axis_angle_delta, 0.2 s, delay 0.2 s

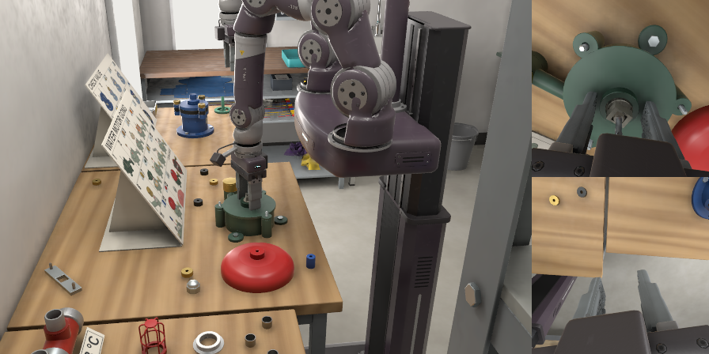R 286 -405 1163, 0 -1 -100, 26 -96 1, 40. L 277 14 930, 0 0 -100, -38 93 0, 54. Base. Camera 367 1178 1545, -10 -90 -43, -99 12 -1

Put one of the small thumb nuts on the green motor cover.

right position: 5.3 0.8 -1.7; rotation: 0.00 -0.02 -1.00 23.4
left position: 2.3 3.2 6.4; rotation: 0.00 0.01 1.00 15.4
base: 0.0 0.0 0.0
